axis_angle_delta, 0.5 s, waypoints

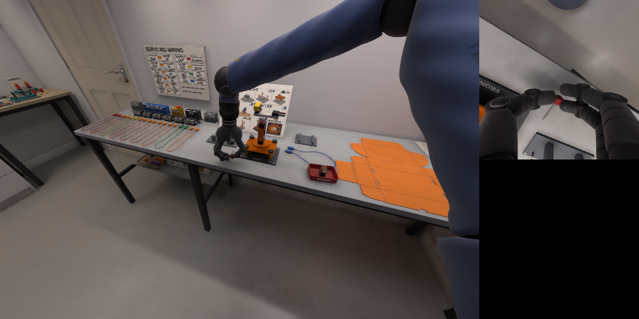R 745 83 811, 2 4 -100, -20 98 4, 5, tips 0 -17 159, 15 9 159, -15 11 161. Base. Head 3 38. Camera 142 2 1283, 78 4 -62, 5 -100 0

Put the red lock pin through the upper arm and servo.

position: -1.4 -5.5 5.2; rotation: 0.80 -0.59 0.13 7.7; gripper: 0.2; thumb: 0.0 0.1 -0.1; index: 0.0 0.1 0.0; middle: 0.0 -0.2 -0.1
base: 0.0 0.0 0.0
